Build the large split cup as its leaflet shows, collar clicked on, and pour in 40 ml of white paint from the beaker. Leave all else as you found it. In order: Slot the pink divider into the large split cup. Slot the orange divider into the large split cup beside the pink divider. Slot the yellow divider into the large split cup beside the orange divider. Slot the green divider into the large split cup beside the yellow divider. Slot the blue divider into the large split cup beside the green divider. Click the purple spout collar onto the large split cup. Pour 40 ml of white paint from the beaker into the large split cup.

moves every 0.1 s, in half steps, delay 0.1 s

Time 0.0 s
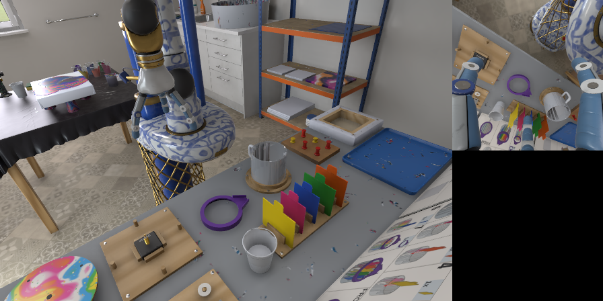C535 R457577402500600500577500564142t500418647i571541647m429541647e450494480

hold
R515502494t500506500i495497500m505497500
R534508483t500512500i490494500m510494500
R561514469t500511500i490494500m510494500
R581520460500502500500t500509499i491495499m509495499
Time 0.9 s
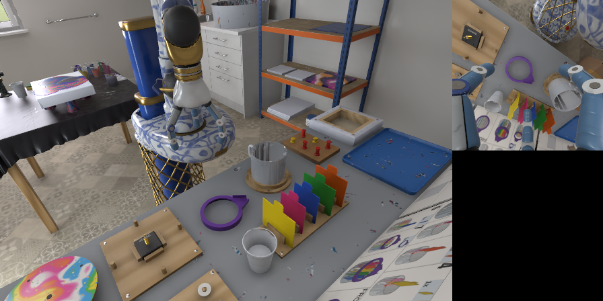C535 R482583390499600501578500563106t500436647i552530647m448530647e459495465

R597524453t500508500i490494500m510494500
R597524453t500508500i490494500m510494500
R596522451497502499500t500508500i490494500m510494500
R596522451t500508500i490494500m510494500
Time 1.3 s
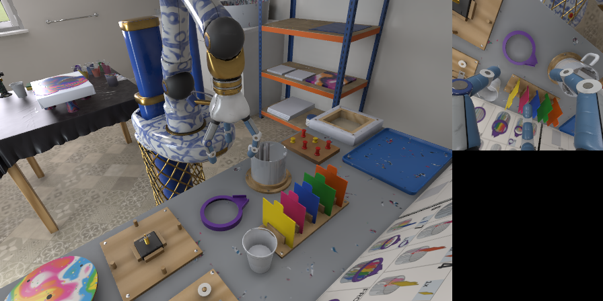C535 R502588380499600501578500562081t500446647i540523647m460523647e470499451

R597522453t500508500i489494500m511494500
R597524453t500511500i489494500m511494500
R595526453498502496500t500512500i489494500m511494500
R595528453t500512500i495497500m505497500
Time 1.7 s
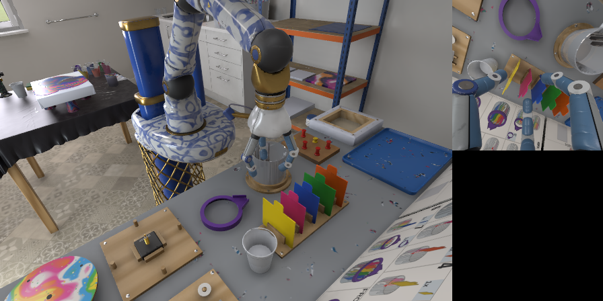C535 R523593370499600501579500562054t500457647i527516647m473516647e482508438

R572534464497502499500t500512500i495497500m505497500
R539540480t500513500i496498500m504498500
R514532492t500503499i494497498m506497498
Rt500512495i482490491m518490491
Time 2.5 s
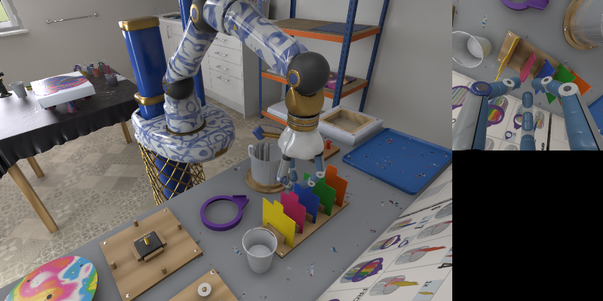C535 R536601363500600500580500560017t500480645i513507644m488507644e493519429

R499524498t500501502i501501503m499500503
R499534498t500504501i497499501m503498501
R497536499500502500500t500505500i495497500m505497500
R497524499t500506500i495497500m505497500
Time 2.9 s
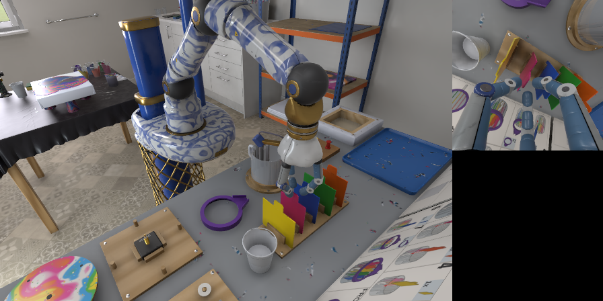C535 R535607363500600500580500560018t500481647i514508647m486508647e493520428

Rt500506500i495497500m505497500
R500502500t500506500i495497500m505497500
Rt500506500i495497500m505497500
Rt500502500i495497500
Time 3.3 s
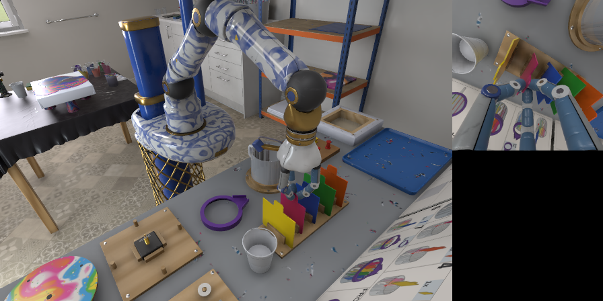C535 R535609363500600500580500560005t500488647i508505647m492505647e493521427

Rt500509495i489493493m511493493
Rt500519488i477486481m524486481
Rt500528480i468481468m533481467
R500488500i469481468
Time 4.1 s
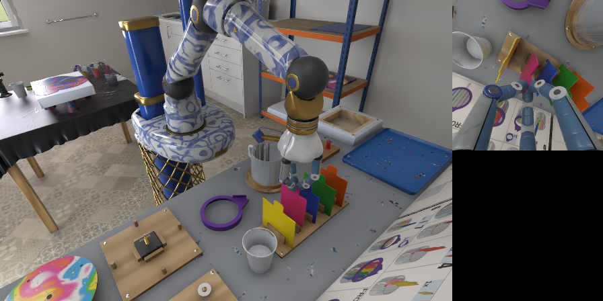C535 R535601363500600500580500560000t500491646i505503646m495503646e493519428

R500406504
R499406522
R498420549
R499448577
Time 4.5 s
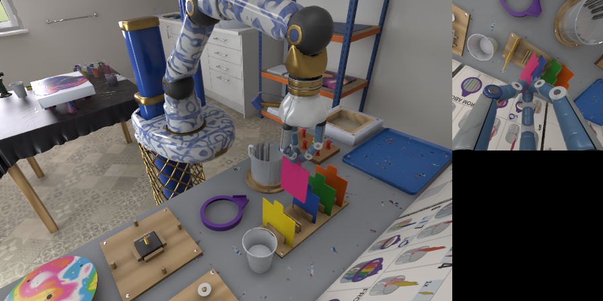C535 R535582366500600499580500560000t500491646i505503646m495503646e490515432

R497476593
R500492603
R499498606
R499500606
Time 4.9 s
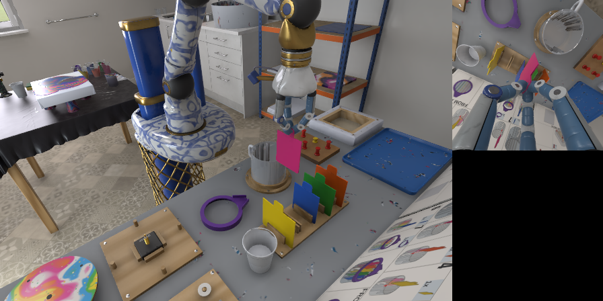C535 R535577386500600499580501560000t500491646i505503646m495503646e484505446

R498500604
R498500604
R498500604
R498508584
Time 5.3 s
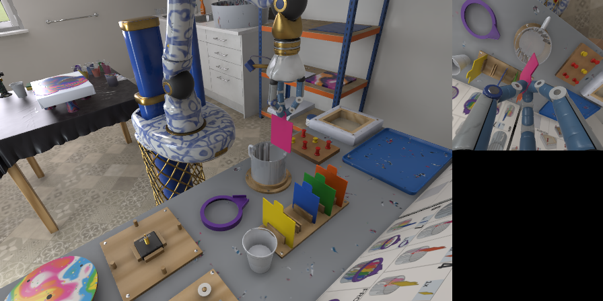C535 R534577408500600499580501560000t500491646i505503646m495503646e475498459

R500522550
R501524522
R501512506502502499500
R499502503
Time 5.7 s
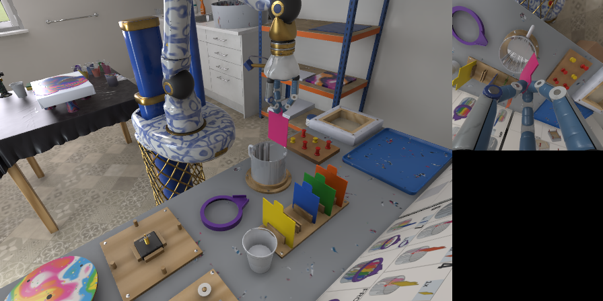C535 R534581418500600499580501560000t500491646i505503646m495503646e471496464

R498500501502500499500
R500500500
hold
R500506500500498500500
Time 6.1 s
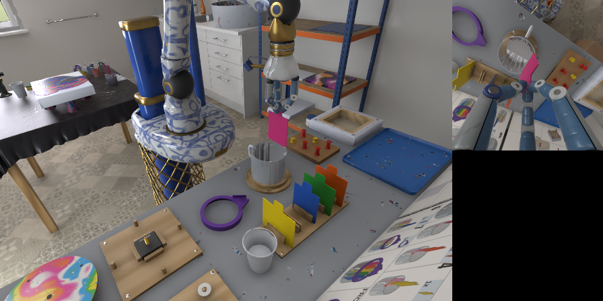C535 R534581418500600500580500559000t500491646i505503646m495503646e471496464

R499518498
R501526497500498500500
R502528499
R500532500
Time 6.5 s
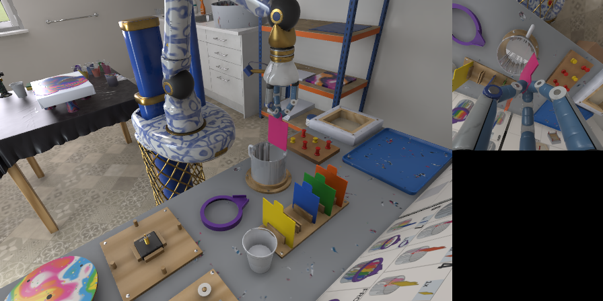C535 R534585418500600500580500561000t500491646i505503646m495503646e472497463

R498540501
R500550500
R500564500
R500566500
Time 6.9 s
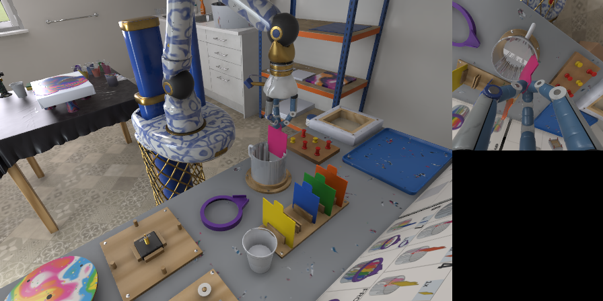C535 R534595418500600500580500561000t500491646i505503646m495503646e475497461

R500560500
R500548500
R500534500
R498518501
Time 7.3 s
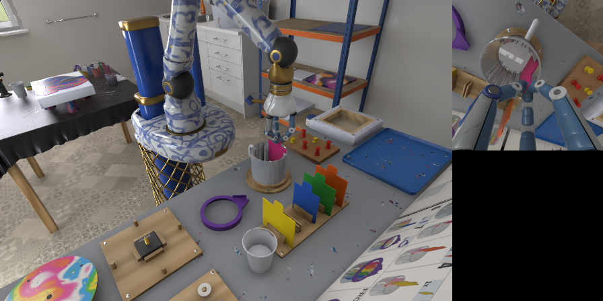C535 R534607418500600500579500561000t500491646i505503646m495503646e479500458

R498506501
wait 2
R500502500t500520488i476486480m525486480
Rt500506497i492495495m508495495
Rt500499500i501500500m499500500
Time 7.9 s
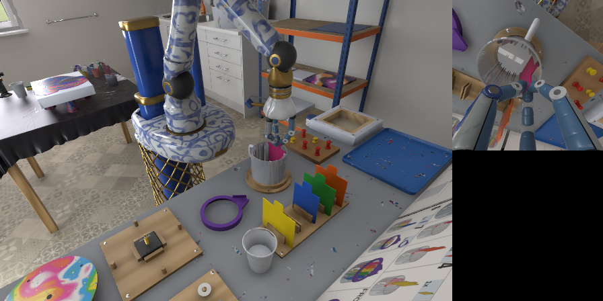C535 R534608418500600500580500561000t500491646i505503646m495503646e480500457

Rt500499500i501500500m499500500
R500496500t500499499i501500499m499500499
R500490500t500499499i501501499m499501499
R502470499t500494500i506503500m494503500
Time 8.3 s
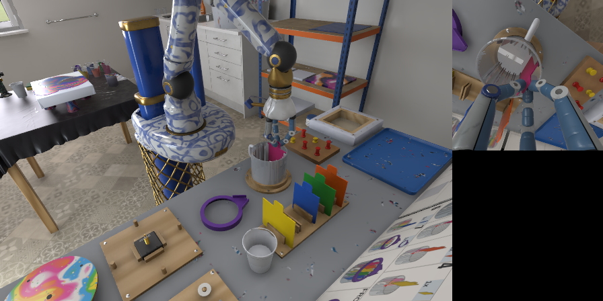C535 R534608418500600500580500561003t500488646i507505646m493505647e480500457

R506452493t500489500i510505500m490505500
R525448473t500491501e509502500
R546456451t500497500
R565478434
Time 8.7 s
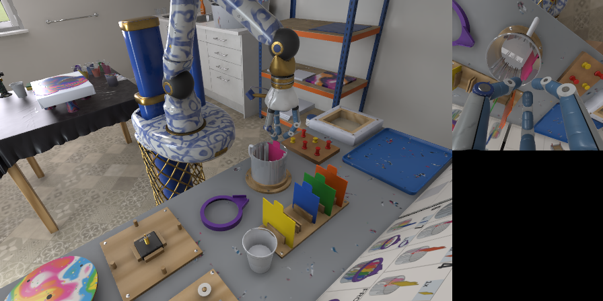C535 R536600416501600500580500561021t500479646i515509646m485509646e479499458

R572496425i502501501
R576506420
R576508420
R573512424
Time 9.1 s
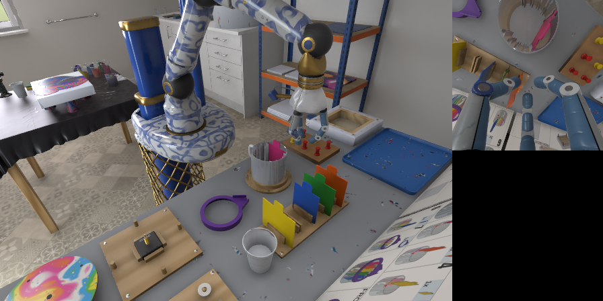C535 R551597401500600501580500561025t500479646i518510647m483510646e492507448

R568518431497502499500
R548528450
R524536474
R507526490
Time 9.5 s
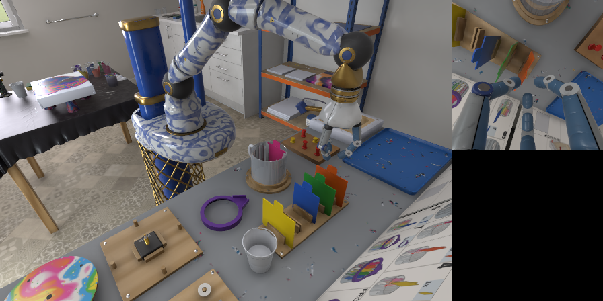C535 R565600387499600501580500560025t500479646i518511647m483510646e504521437

hold
hold
hold
R499510498t500502500i497498500m502499500
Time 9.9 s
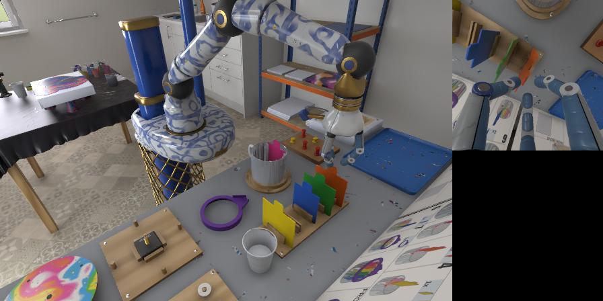C535 R566604386500600500580500560025t500479646i518511647m483510646e505523436

R498522496t500504500i495497500m504498500
R498526496
R499522498t500504500i495497499m504498500
R499512498t500504500i495497499m504498500
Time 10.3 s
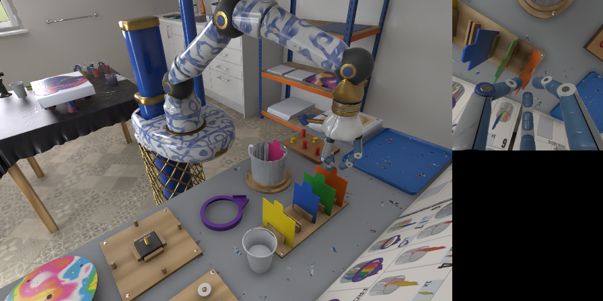C535 R565607385500600500580500560018t500483646i514508647m485509646e506524435

Rt500504500i496497500m504498500
R500500500t500504500i496498500m504498500
Rt500504500i496498500m504497500
Rt500504500i496498500m504497500
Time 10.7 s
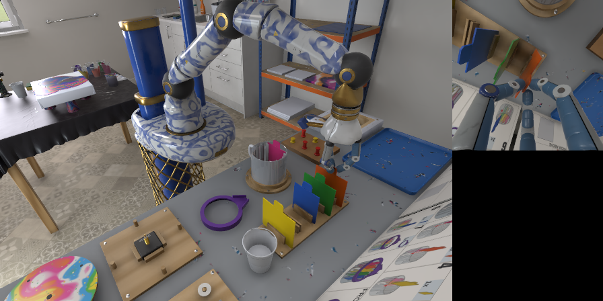C535 R565609385500600500580500560008t500487646i509505647m490506646e506524435

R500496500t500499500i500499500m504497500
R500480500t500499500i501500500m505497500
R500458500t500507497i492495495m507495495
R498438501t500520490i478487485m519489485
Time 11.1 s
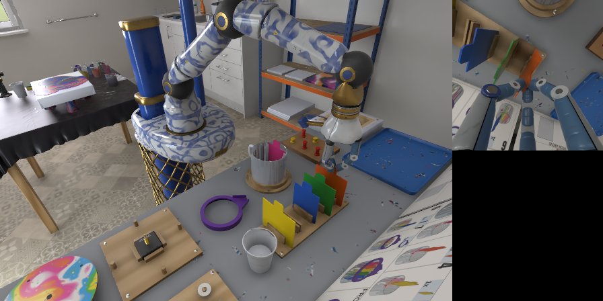C535 R566607385500600500580500560004t500487647i508505647m493504647e506524435

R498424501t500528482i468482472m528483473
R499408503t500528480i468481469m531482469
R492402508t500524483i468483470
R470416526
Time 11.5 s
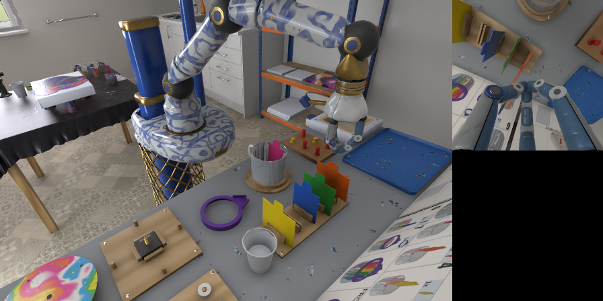C535 R565591385500600500580500560000t500494644i505502645m495502645e503521437

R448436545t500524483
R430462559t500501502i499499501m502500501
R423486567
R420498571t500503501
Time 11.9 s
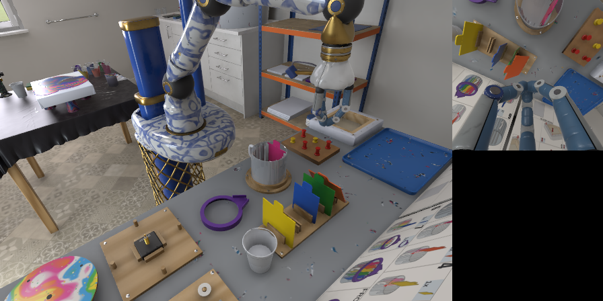C535 R556578393501600499580500560000t500493646i505503646m494503646e493509445

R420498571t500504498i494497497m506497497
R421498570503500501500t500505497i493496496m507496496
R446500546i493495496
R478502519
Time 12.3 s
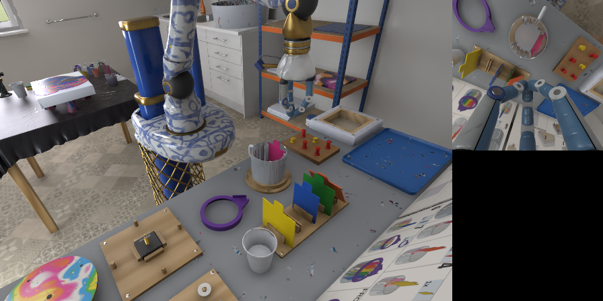C535 R539577408501600499580500560000t500493647i506504648m493504648e477499458

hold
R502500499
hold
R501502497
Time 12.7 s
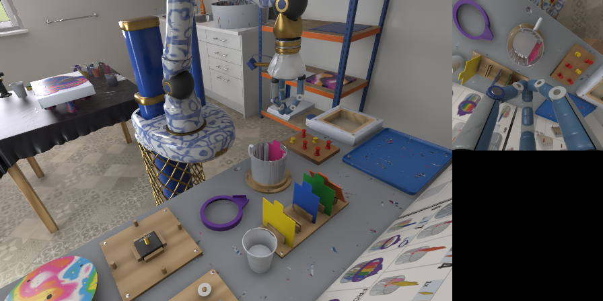C535 R536578411500600500580500560000t500493647i506504647m493504647e475498460

R510508483t500500499i498499498m502499498
R520514465t500492499i506503499m494504499
R531522442t500488499i511506499m489507499
R538528428t500489500
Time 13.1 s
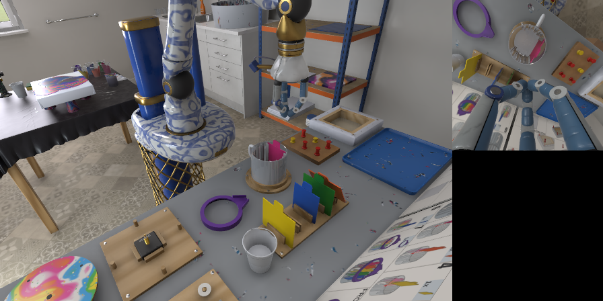C535 R538579407500600500580500560002t500490647i507504647m492504647e478499457

R544532421
R544532421
R544534421i502501500
R543538424497500499500
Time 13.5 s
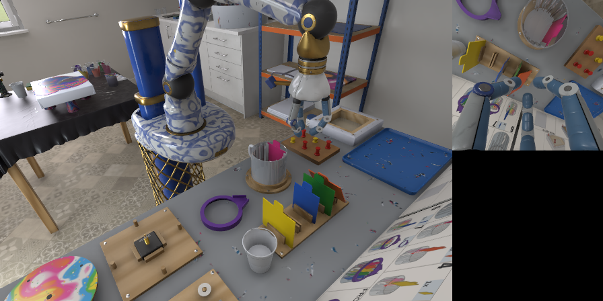C535 R547585391500600501580500560024t500480647i517510646m483510646e489507445

R538550433
R529558446
R520552465
R511540480
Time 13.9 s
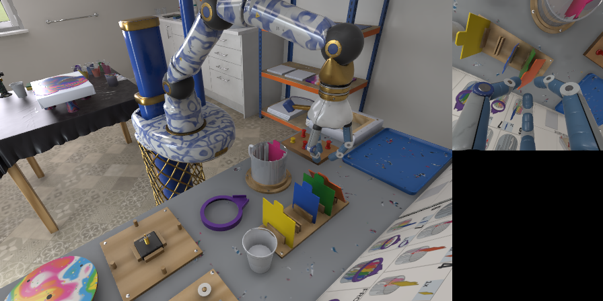C535 R555595377500600501580500560025t500480647i518510646m482510646e499520433

R505520491
hold
hold
R500500500
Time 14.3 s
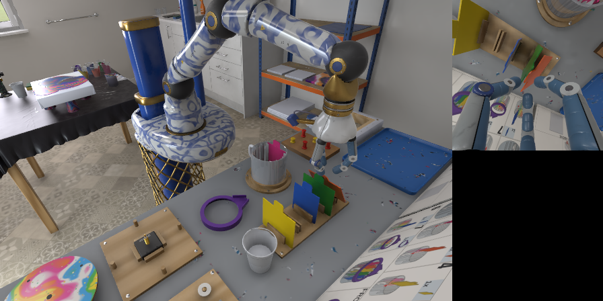C535 R556600374500600500580500560025t500480647i518510646m482510646e501523431

R502510499
R504520500
R504524500
R504522500
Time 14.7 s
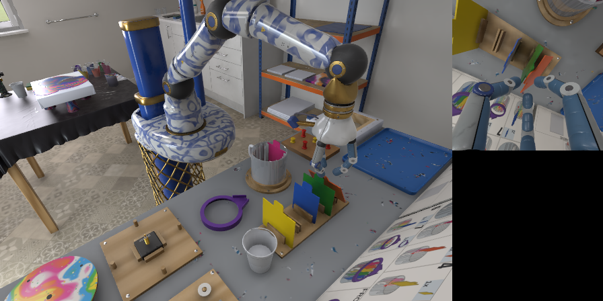C535 R557602374500600500580500560025t500480647i518510646m482510646e501523431

R503516503
R504510505
R507502506
R510496507
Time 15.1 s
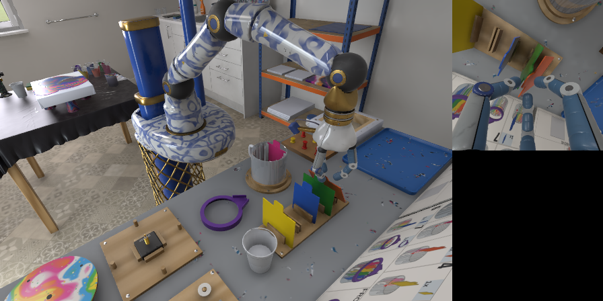C535 R558606375500600500580500560025t500480647i518510646m482510646e502524430

R510494509
R511494510
R511498510
R514502511
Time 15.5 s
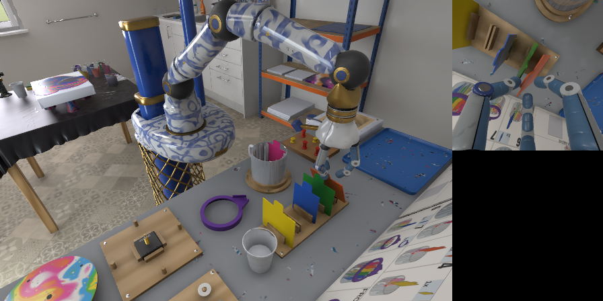C535 R560605376500600500580500560025t500480647i518510646m482510646e503525431

R515504513
R515504515
R515506515
R515508513
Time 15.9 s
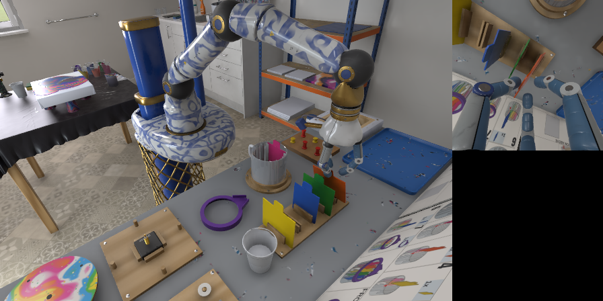C535 R563606379500600500580500560025t500480647i518510646m482510646e505525432

R513508514
R511506515
R510504513
R507504512
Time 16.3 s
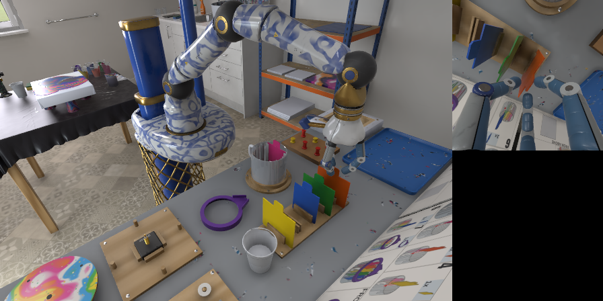C535 R566608382500600500580500560025t500480647i518510646m482510646e506526433

R505502507
R502500504
R501500502
hold
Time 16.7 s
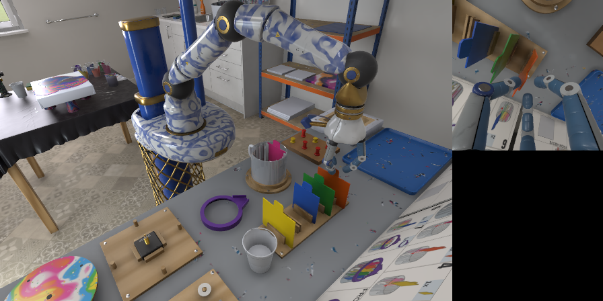C535 R567608384500600500580500560025t500480647i518510646m482510646e507526434

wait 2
R497502497t500505500i496498500m504498500
R496504495
Rt500505500i496498500m504498500
Rt500505500i496498500m504497500
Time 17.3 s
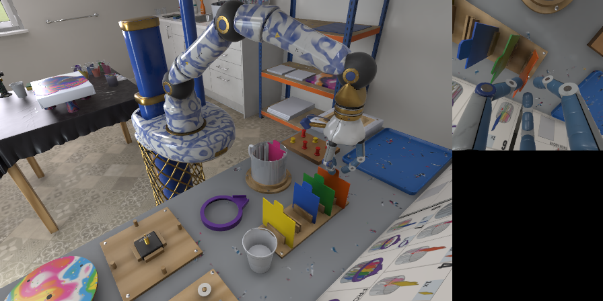C535 R567609384500600500580500560019t500483647i516509646m485509646e506526434

Rt500505500i496498500m504497500
Rt500505500i496498500m504497500
Rt500505500i496498500m504498500
Rt500503500i496497500m505498500
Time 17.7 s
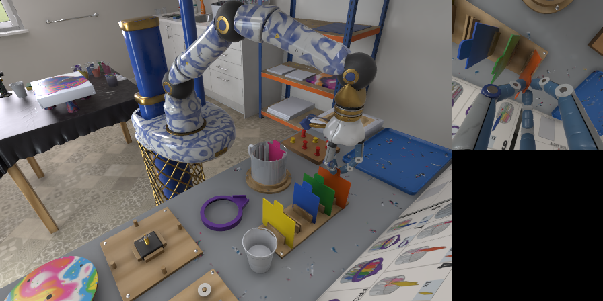C535 R567609383500600500580500560009t500489647i511507647m489506647e506526434

Rt500500499i498498500m500500499
R497498499t500511493i487492491m513491491
R498480501t500522486i476485480m524485480
R500456500t500529480i470481471m531481472
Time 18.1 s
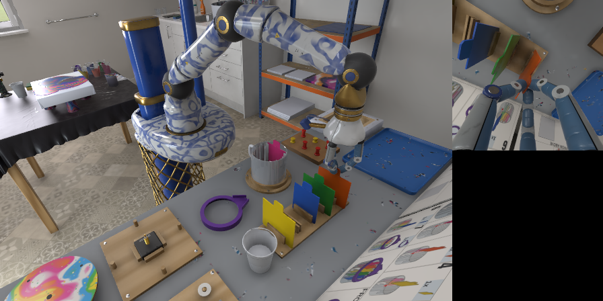C535 R566609383500600500580500560003t500490646i507505646m492505646e506526434

R500434500i472482474m528481474
R500422500
R497408503t500526482i472482473m529481473
R491400509
